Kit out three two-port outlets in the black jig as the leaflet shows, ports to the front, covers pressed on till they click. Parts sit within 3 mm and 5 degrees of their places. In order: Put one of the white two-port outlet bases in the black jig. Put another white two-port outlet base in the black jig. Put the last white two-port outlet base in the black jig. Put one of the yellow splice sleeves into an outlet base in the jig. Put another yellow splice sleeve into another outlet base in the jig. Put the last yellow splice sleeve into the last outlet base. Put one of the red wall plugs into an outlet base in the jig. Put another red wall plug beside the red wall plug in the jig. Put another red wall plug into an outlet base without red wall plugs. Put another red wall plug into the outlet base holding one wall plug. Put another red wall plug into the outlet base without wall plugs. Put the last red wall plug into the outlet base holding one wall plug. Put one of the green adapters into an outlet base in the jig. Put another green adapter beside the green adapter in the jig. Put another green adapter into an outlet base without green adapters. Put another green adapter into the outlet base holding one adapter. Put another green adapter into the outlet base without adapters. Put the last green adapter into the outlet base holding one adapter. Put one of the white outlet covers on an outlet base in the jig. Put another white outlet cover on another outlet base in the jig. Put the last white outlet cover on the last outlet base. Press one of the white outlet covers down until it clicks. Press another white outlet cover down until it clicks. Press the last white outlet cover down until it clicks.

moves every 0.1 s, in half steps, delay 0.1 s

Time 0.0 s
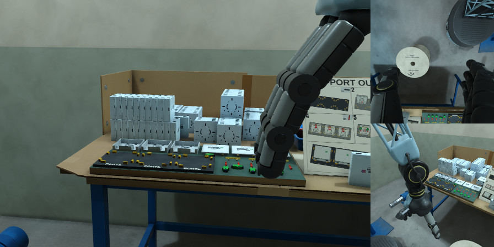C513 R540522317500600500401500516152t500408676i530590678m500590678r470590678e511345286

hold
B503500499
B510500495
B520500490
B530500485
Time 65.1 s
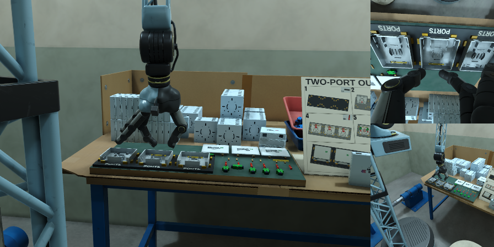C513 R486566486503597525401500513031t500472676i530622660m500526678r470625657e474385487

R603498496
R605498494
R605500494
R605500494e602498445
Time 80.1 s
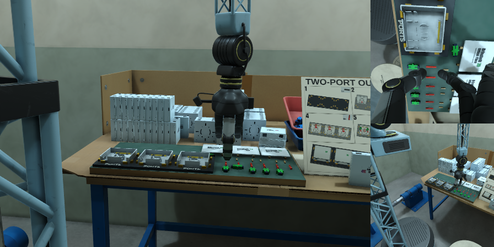C513 R530570477500600500514500599026t500474676i530623659m500524678r470625657e518386465

R500508500t500502500i500501499m500496499r500499501
R500510500500498500500t500501500i500503497m500499500r500499500
R500512500t500502500m500498500
R500512500i500502498m500497499r500499501
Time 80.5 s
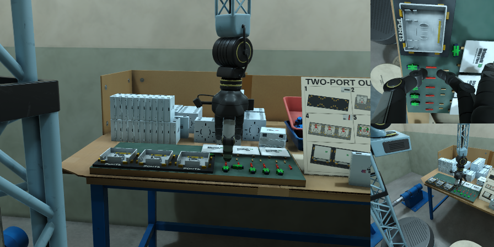C513 R530571477500600500513500599021t500476676i530621660m500521678r470624657e519387465

R500512500t500501500i500503497m500499500r500503497
R501510501m500499500
R500508500m500501501
Rt500501500m500499500r500503497
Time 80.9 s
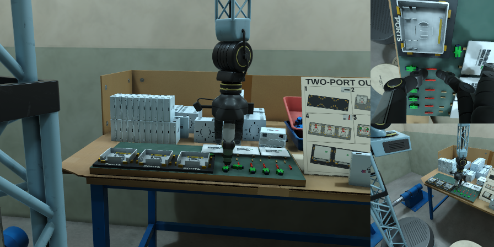C513 R530574478500600500513500599018t500478676i530620661m500519678r470621660e519390465

Rt500502499i500502499m500497499r500501499
Ri500500499r500499500
Rt500500501i500504496m500500501r500505496
Rt500503501m500498501
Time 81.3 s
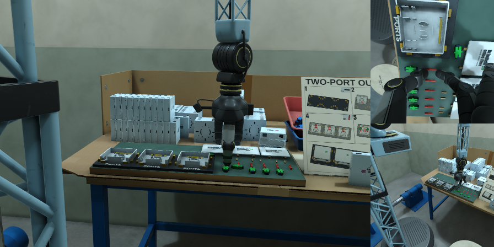C513 R530574477500600500513500599016t500479675i530620661m500517677r470619662e519391466

Rt500503501m500497501
Rt500505500m500495500
Rt500505500m500494500
Rt500505500m500494500
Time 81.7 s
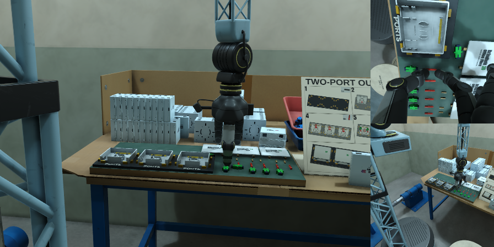C513 R530574477500600500513500599011t500481676i530624657m500515678r470623659e519391466

Rt500505500m500495500
Rt500502499i500499501m500496498r500501499
Ri500495504r500499501
R500496500t500502498i500494505r500497502
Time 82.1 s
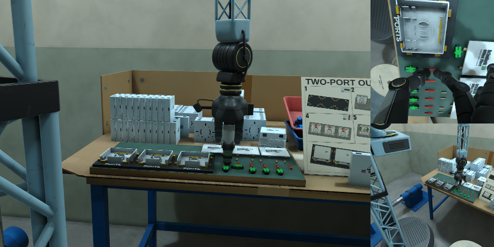C513 R530574477500600500513500599006t500484677i530624657m500513679r470623659e519390465

R500490500i500494505r500497502
R500482500i500495504m500496498r500497502
R496472499i500495504r500495504
R480466498i500496503r500494504
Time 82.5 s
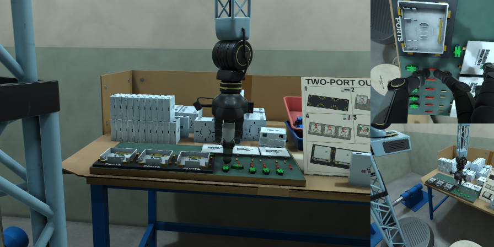C513 R530572477500600500513500599007t500483676i530618663m500513678r470619662e519389465

R459468497
R435474496
R416484493
R418494494
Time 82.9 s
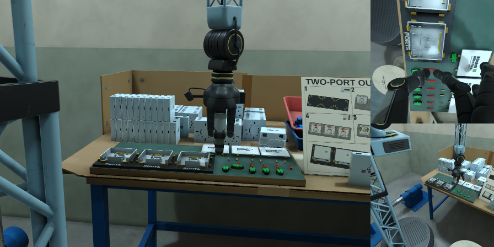C513 R522566477500600500513500599007t500483676i530614665m500513678r470613666e514381467

R432504494
R455512496
R480512498
R493508499
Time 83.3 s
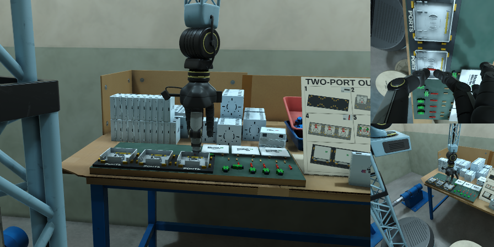C513 R507566476500600500513500599007t500483676i530614665m500513678r470613666e507381471

hold
hold
hold
R499502501
R494506500
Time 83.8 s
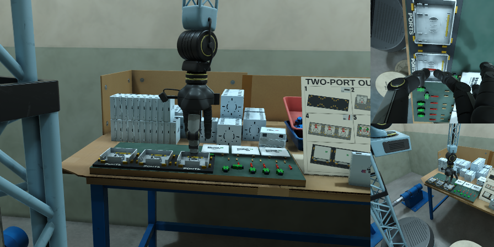C513 R506567476500600500513500599007t500483676i530614665m500513678r470613666e507382472

R493508502
R496510502
R499510499
R501512499
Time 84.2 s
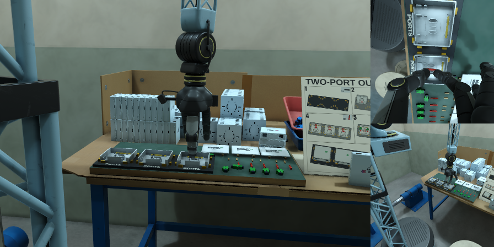C513 R505569476500600500513500599007t500483676i530614665m500513678r470613666e506384473

R500512500
R500512500
R500508500
R500500500
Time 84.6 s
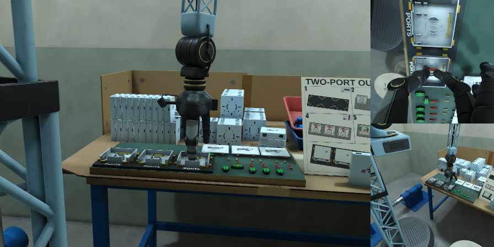C513 R505571476500600500513500599007t500483676i530614665m500513678r470613666e507386473

hold
hold
hold
hold
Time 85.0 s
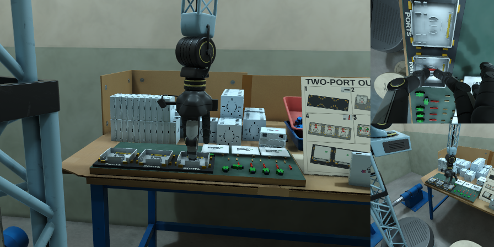C513 R505571476500600500513500599007t500483676i530614665m500513678r470613666e507386473

hold
hold
R501498499
R503496500
